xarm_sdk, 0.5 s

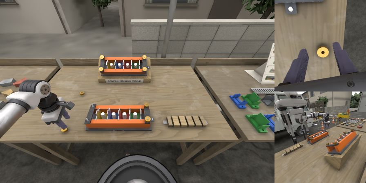R 526 359 84, -1 0 -100, -98 -19 1, 45. Base. Head 0 45. Camera 251 0 573, 71 0 -71, 0 -100 0
arm.set_servo_cartesian([525.5, 359.5, 84.2, 179.4, -0.1, -79.1])
arm.set_gripper_position(347)
base.move(0.0, 0.0, 0.0)
head.move(0.0, 45.1)

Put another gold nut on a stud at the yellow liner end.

arm.set_servo_cartesian([524.4, 387.6, 69.2, 179.3, 0.2, -67.9])
base.move(0.0, 0.1, 0.0)
